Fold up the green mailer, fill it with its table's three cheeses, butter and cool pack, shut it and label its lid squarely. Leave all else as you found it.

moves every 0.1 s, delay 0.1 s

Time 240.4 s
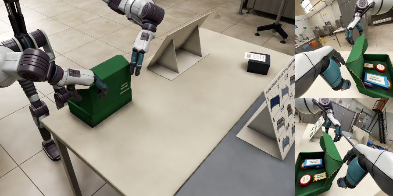C539 R447650443508596525597487518063t521516653i530599655m506599654e308613448 L489652492475596488507514599063t522484653i530400655m505400654e464623626

hold
R499501500
R499500500500501500500t500502500i500499500m500499500 Lt500499500i500501500
R498499508502509499500t500503500 L492499501499491502500t500498500
R497500519506519499500t501507500i500496500m500498500 L480499502498479505500t500493500i500504500m500502500
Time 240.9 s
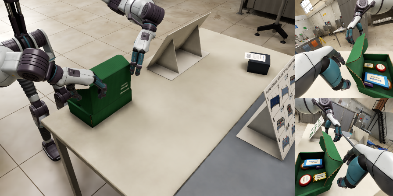C539 R447650443509596525598487517062t521517653i530599655m506599654e308613448 L489652492476596488506513599063t522484653i530401655m505400654e464623626

R495500524507526497500t500502500i500498500m500498500 L474499503496472506500t500498500i500502500
R494499521505528494500t500504500i500495500m500495500 L477497502493471505500t500496500i500504500m500505500
R490501519502520488500t500504500i500494500m500495500 L480500506488479501500t500496500i500505500m500505500
R484506519499508483500t501499500m500495500e454516508 L479507512483491496500i500505500m500505500
R480510517497500481500t502502500m500499500 L480511517482500492500t501500500i500501500m500501500
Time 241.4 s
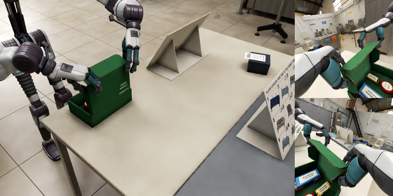C539 R444651454533591525593472478050t520522653i530591655m506593654e287620450 L477652495479591464465528590050t520477653i530407655m506406654e455635646

R480511516496497481500t502511498i500494498m500498499 L481512517482503491500t502494499i500503499m500501499
R481513515495496482500t502520497i500489498m500496499 L483512516483504491500t502487498i500508499m500503499
R483515513494495483500t502519496i500487497 L484515514484505491500
R486514510495495485500t501514498i500486498m500494499 L488514511486505493500t501488499i500508499m500505500
R490512507497496488500t500505500i500491499 L492512507490504495500t501490499i500508499m500506500
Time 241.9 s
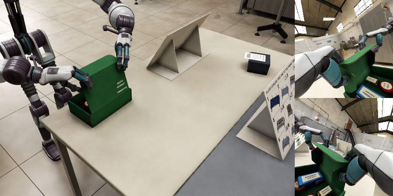C539 R436655461558579519582444488029t522537651i530586654m506588653e270624455 L469657502488579440477557579035t522468652i530414654m506410653e446639665

R493512504497497491500t499498501i500494499m500497500e490498501 L495510506492504495500t501491499m500506500
R494512504497497493500t499496501i500497500m500500501e491515512 L494510505492504495500t500495500
R495513506497496492500t500499500i500499500m500501500e492535527 L495512505492503496500t500499500i500501500m500499500
R494512506497495491500t501503499i500501500e493549539 L495513505492504496500t500502500i500499500m500497500
R494513506496494490500t501503499i500501500e496554547 L494514505491505495500t500503500i500498500m500496500
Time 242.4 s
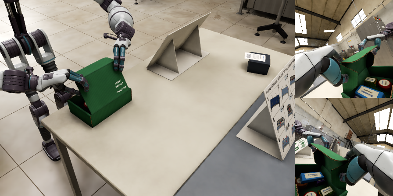C539 R433660463568571519573431496030t521535652i530585654m506586653e265634463 L467661504490571430487569571028t522464652i530417654m506414653e442641670

R493515506496494490500t501503500e498549547 L493515506492506494500t500499500i500501500m500501500
R492515506495493491500t501501500 L493516507493506493500t500499500m500501500
R492517505493491492500i500499500m500501500 L494517508494509492500t501500500i500501500m500499500
R491520505492486492500t501499500i500500499m500502500 L494521509494514491500t500502500i500499499m500497500
R493516503494487492500m500501500 L496516506494513492500m500498500
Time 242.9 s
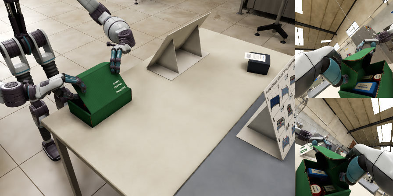C539 R429666466574563522562423512031t522536651i530587654m506586653e265650480 L463667508488563423503577563032t522466652i530415654m506413653e425655666

R497509501497492495500 L499509502496508496500
L500503500t501501500
hold
Rt500501499i500498500 Li500501500
hold
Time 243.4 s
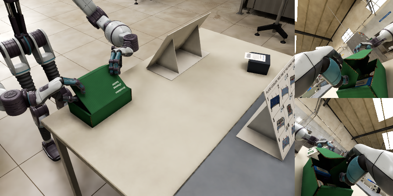C539 R427669467576560526556420521034t522534651i530589654m506587653e269655486 L463670509484560422513580558035t521468652i530414653m506412653e421660661

R501500500i500497500 Lt501499499
hold
R500500500499501501500t501500500i500498500m500501500 L499500500501499500500t501500499m500499500
R498498502497503508500t500494501i500503500m500505500 L497498502508497499500t501505500i500496500m500496500
R495495504496505515500t500490502i500504500m500505501 L494495504515495498500t501508501i500494501
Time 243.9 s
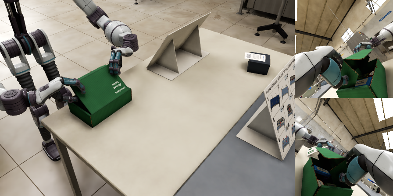C539 R427669467573564524560423521037t522532651i530589654m506589653e267653483 L462671509485563424513577562038t521470651i530413653m506410653e423658664

R494492504495506517500t500488502i500505500m500505501 L494491505518494498500t501510502i500492502m500496501
R493494505495506517500t501490501i500504500e485437443 L493493505518494498500t501509502i501494501
R493495504495506516500t501493501i501503501e493437447 L495494505516494498500t500503501i501496501
R493495503495505514500t500497501e499447459 L495494504514495498500t499499500
R494496504496505513500t499500500i501502500m500503500e503468477 L494495504513495499500t499499500i500498500m500498500
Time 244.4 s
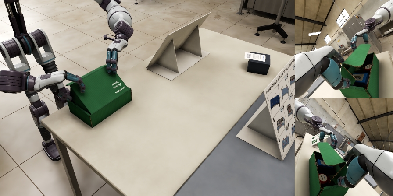C539 R424667469556582513580443519057t522518653i530597655m506594654e261630461 L460669512495582443509557582055t522480653i530403655m506406654e442638674

R495494506499507515500t500499500i500504500m500505501e505496496 L493494503515493502500t499504500i500496499m500495500e502502493
R496493506501510518500e510514507 L494493503517491504500t500504500i500496499e494515485
R496495506502512520500t500499500e515516507 L494494503519489506500i500498500e495517479
R497493505502513521500t500498500i500502500m500503500 L494493502520487506500t500502500m500498500e502511475
R497492506503514523500t500494500i500505500m500506500 L493491501522485507500t500505500i500497500m500495500
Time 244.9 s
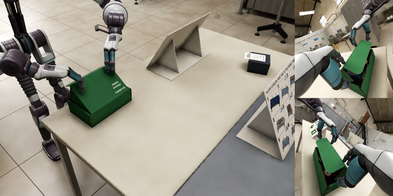C539 R420665471527596507596473502064t521517653i530603655m506599655e267627458 L457666516496596472490527596063t521483653i530398655m505401654e444640667

R497492508504517523500t500496500i500502500m500504500 L491493501521482508500t500504500i500499500m500496500
R499491509505521520500t500495500i500504500m500505500 L491492500519479510500t500506500i500496500m500494500
R500495511506524515500i500501499 L489495498513476510500t500502500i500499500m500498500
R502499513506527508500t500497500i500502499m500503500 L488499495506473508500t500504500i500498500m500496500
R505503511503525498500t500505500i500501500m500499500 L489504493497475502500t500494500i500499500m500505500
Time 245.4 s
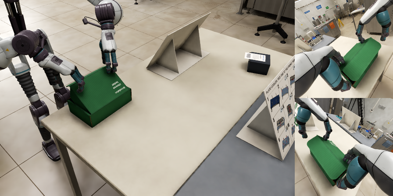C539 R419662476503599514593502463076t521511653i530608654m506606655e281633459 L452664516486599495451498587074t521489653i530394655m505395654e444645652

R507507507498519486500t500505500m500499500 L494506492487481495500t500494500m501500500
R505508504495512482500m500500499 L498507494484488492500t500495500
R502507504496506485500t500503500m500501500 L497508498486494493500t500496500m500498500
R502507503496503486500t500504500i500496500m500498500 L498508498488497493500t500501500m500501500
R502511501495502486500m500497500 L499512498487499492500t501495500i500503500m500503500
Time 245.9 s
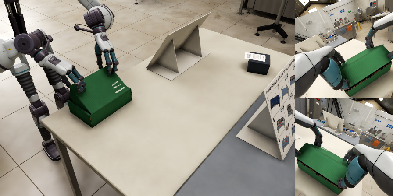C539 R422664477526596507581482445072t521516654i530609655m506606654e275642468 L451666513497596473435519574069t521483653i530393655m506395654e432654656

R501514502494500485500t500504500i500496500m500497500 L499514499486500491500m500503500
R500513502493499485500t500504500i500497500m500497500e474513522 L498513501487501490500i500504500m500502500
R498513503493498486500t500504499i500497500m500497500 L498513502488502490500t500496500i500503500m500503500
R497513503493498488500t500504499i500497500m500497500 L497514502490502491500i500503500m500504500
R496516504494498491500t500503500i500497500m500496500 L496516503492502493500t500496500i500503500
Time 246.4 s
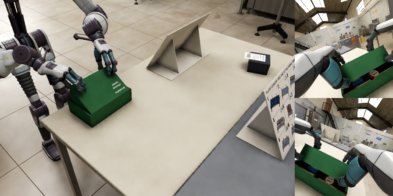C539 R423670478550586495573455449060t521521653i530602655m506601654e261649480 L451672512511586451441545566059t522478653i530398655m506399654e416660669

R495517504495498492500t500503500i500497500m500496500 L494517504493502494500i500503500m500503500
R495514504502499499500t500503500i500497500m500496500 L495514504499502502500t500495500i500503500m500503500
R496509503512500513500t500504500i500497500m500496500 L496509503510501514500t500495499i500503500m500504500
R498503501519500522500t500504500 L499503501518500523500m500505499
R498507501520499524500m500496499 L499507500520500524500i500502499e549479479
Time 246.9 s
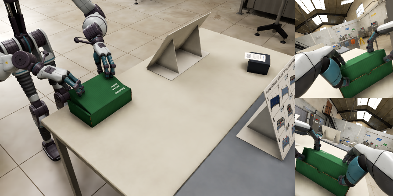C539 R421674479547588501575461447054t522525653i530598655m506599655e259650482 L449676514504588454438539569051t522474653i530402655m506401655e415659671

R497510501518499522500 L498509501517501521500t500499500
R497507501516499519500t500504499i500497499m500495499 L498506502515501519500t500497500i500503500m500504500
R498505501514499517500t500505499i500496500m500495500 L498505502513501517500t500496500i500503500
R500505500512499513500t500505499i500496500m500495500 L500504500510501514500t500495499i500504500m500503500
R501504499509500509500t500505499i500496500m500496500 L502504499507500510500t500494499i500504500m500504500
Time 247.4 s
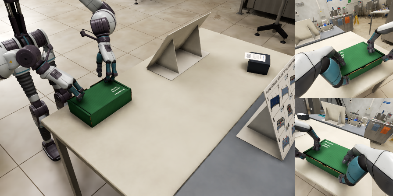C539 R419678481515594531582506443043t522530652i530594654m506593654e274639466 L447680516471594481433494574042t522469652i530407654m506407654e434651659

Rt500506499i500495499m500496500e506497495 L501504500504500506500t500494499i500504500m500504500
R498504500502500502500t500506499i500495499m500496500 L500503501t500494499i500504499m499504500
R498498501t500506500i500496500m500495501 L499497502t500495499i500505499m499505500
R498489501t500505500i500496500m500496501 L498489501500500501500t500495499i500505499
R497477503t500505499i500495499m500496500 L496477502t499511502i500499501m500499502
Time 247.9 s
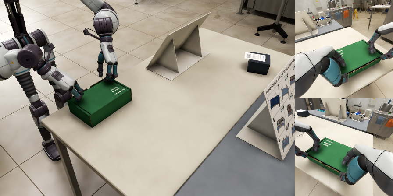C539 R418678482511593535582512444030t522538651i530588654m506588653e276638465 L446679516466593485434488574028t522461651i530413653m506413653e436651657

R495472504t499488502i500501501m500501501 L494472505
R495482505i500503501 L495482505
R497494503501500500500 L497495502
hold
hold
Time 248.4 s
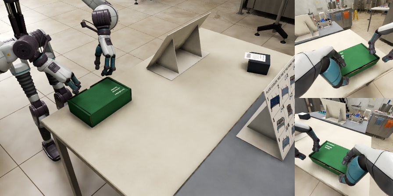C539 R416669483511593535582512443040t521528653i530588654m506588655e275636463 L445671518466593484433489574041t521473653i530411654m506411655e438649657

R501501499
Rt501502500 Lt500499500m500501499
R502499492499494499500t501505500i500497500m500496500 L507490500496498496500t500496500i500503500m500505499
R504497478497485498500t500506500i500493500m500493500 L519473499490494488500t500495500i500504500m500505500
R506495466495479497500t500505500i500490500m500495500 L528461498485491483500i500504500
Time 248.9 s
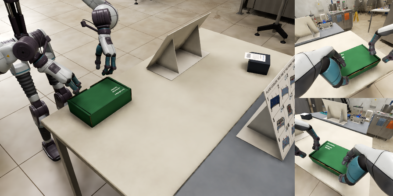C539 R417668479509593535587510451033t522531653i530585655m506584655e275633461 L449666517473594477430498572035t521470653i530414654m506415654e437649659

R507495462495477497500t500505500i500495500m500495500 L530459497483490482500t500496500i500504500m500503500
R507494462496476497500t500504500i500496500m500495500 L530461498483490482500i500502500m500501500
R507493463496476496500t500504500i500498500 L530460498483490481500t501489498i500506499m500504499e484510506
R507494464495477496500t500503499i500497499m500499499 L530461497483489481500t500501500i500499500m499500500e481513501
R507495464495477497500t501509498i500493499m500497499 L530461496483489481500t500495499i500504499m500502499
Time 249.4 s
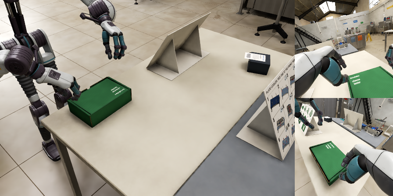C539 R420666462502596529599502487021t522537653i530578655m506578655e278625454 L464647514505587450425536556022t522462652i530419654m506419654e433651663

R508493464495477497500t500501500i500499500m499500500 L530461496483490481500t500505501i500499501m500499501
R507494464495476497500t500504499i500498500m500498500 L530463496483490481500t500503501
R507495465495476497500t499497501i500503501m500501501 L531463496483489481500
R507494465495476497500 L531463495483489481500
R505496473496482498500 L524472496487492485500e472521471
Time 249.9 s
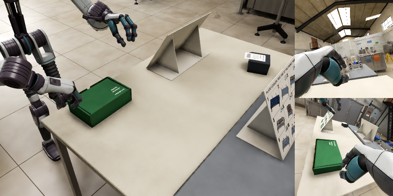C539 R423662442497598519594497533017t522540653i530576655m506577655e293619449 L483623510542558431436573523027t521466653i530418655m506418655e417664654

R503498487i500501500 L512487498e484511484
Rt500499500 L503497500498498497500e492505494
hold
hold
R500501500500500500500
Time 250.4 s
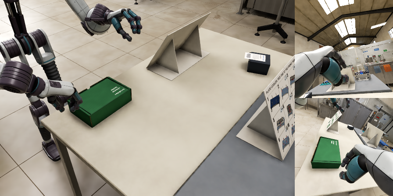C539 R423662438496599516592497540019t521539653i530577655m506577655e296618449 L486619510549551429441579516027t521466653i530418655m506418655e413667650

R500501499
B500502500
B500504499
B501506499
B501507499
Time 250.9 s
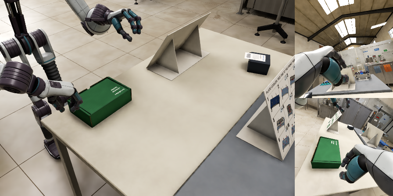C539 R424662439496599517592497539019t521538653i530577655m506577655e297618450 L487619510549551429441579516027t521466653i530418655m506418655e414667650

B501509499
B501511498
B502513497
B502514497
B502516497
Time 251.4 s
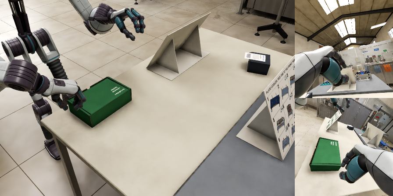C539 R427662442497599517592497539019t521538653i530577655m506577655e300618454 L491620513548551429441579517027t521466653i530418655m506418655e418667654

B502518497
B502519497
B502521497
B502522496
B503524496
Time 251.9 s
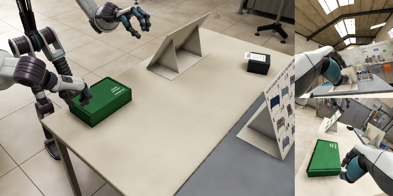C539 R433662447497599517592497538019t521538653i530577655m506577655e305618459 L497620517547551428441579517027t521466653i530418655m506418655e425667658

B503526495
B503528495
B504529495
B504530495
B504531495
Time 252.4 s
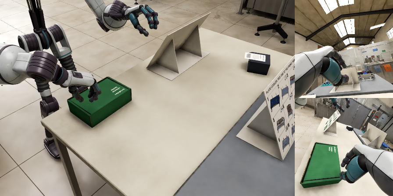C539 R441662454497599517593497536019t521538653i530577655m506577655e313618468 L506620523546551428441579518027t521466653i530418655m506418655e436667665

B503532494
B504533494
B504535494
B504536494
B504537494
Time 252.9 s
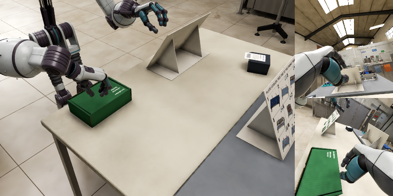C539 R452662464497599517594497534019t521538653i530577655m506577655e326618482 L519620532544551427442579520027t521466653i530418655m506418655e454667676

B505538493
B505539493
B505539493
B505540493
B505541493
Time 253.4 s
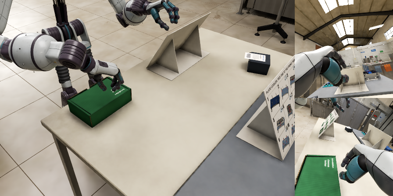C539 R464662474498599517595497532019t521538653i530577655m506577655e338618495 L533620540543551425442579521027t521466653i530418655m506418655e471667686

B505541493
B505542493
B505542492
B505543492
B505543493
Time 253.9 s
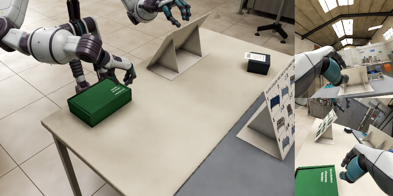C539 R477662484498599517596497529019t521538653i530577655m506577655e352618509 L548620549541551424443579523027t521466653i530418655m506418655e490667696

B505544493
B505543492
B505543492
B505543493
B505544493
